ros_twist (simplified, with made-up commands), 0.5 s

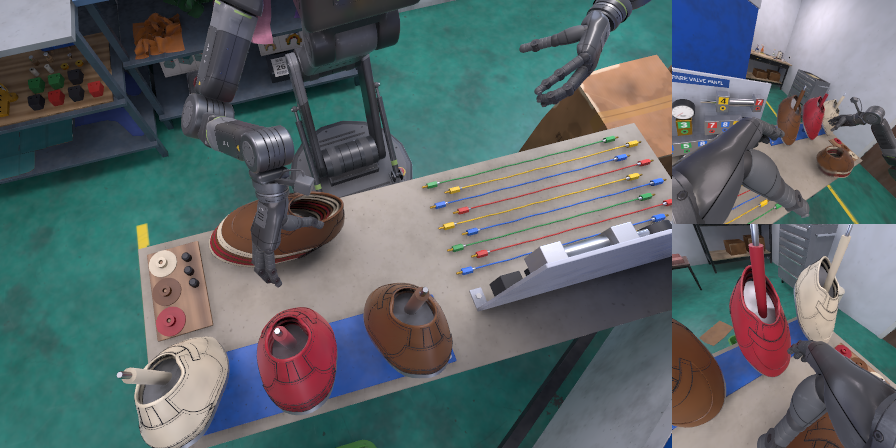R 540 -315 231, 32 38 -87, 54 -82 -16, 96, tips 15 -22 117, 21 116 118, 4 116 119, -12 118 115, -28 113 96. L 392 217 378, -19 -83 -53, -96 26 -7, 96, tips 16 12 123, 21 -102 125, 3 -106 126, -13 -107 122, -27 -102 104. Base. Camera 808 -312 993, -37 10 -92, 33 94 -2

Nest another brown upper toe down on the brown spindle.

right_twist: {linear: {x: -0.200, y: 0.098, z: -0.055}, angular: {x: -0.31, y: -0.20, z: 1.22}}
right_gripper: {position: 0.096}
right_thumb: {thumb_x: 0.000, thumb_y: 0.000, thumb_z: 0.000}
right_index: {index_x: 0.000, index_y: 0.000, index_z: 0.000}
right_middle: {middle_x: 0.000, middle_y: 0.000, middle_z: 0.000}
right_ring: {ring_x: 0.000, ring_y: 0.000, ring_z: 0.000}
right_little: {little_x: 0.000, little_y: 0.002, little_z: -0.003}
left_twist: {linear: {x: -0.002, y: -0.001, z: 0.001}, angular: {x: 0.00, y: 0.00, z: 0.00}}
left_gripper: {position: 0.096}
left_thumb: {thumb_x: 0.000, thumb_y: 0.000, thumb_z: 0.000}
left_index: {index_x: 0.000, index_y: 0.000, index_z: 0.000}
left_middle: {middle_x: 0.000, middle_y: 0.000, middle_z: 0.000}
left_ring: {ring_x: 0.000, ring_y: 0.000, ring_z: 0.000}
left_little: {little_x: 0.000, little_y: 0.000, little_z: 0.000}
cmd_vel: {linear: {x: 0.000, y: 0.000}, angular: {z: 0.000}}
